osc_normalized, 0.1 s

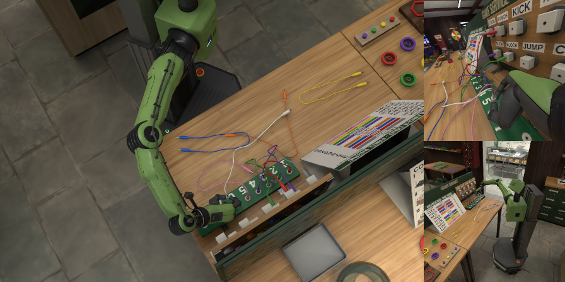R 435 -505 901, -13 67 -73, 98 22 3, 1, tips 18 35 106, 19 58 109, 7 45 62, -10 43 56. Base. Camera 653 -865 2512, -21 30 -93, 90 44 -6

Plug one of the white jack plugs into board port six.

[0.055, 0.006, -0.042, -0.042, -0.014, -0.048, 1.00, 0.000, 0.000, 0.000, 0.000, 0.000, 0.000, 0.000, 0.000, 0.000, 0.000, 0.000, 0.000, 0.000, 0.000, 0.000]
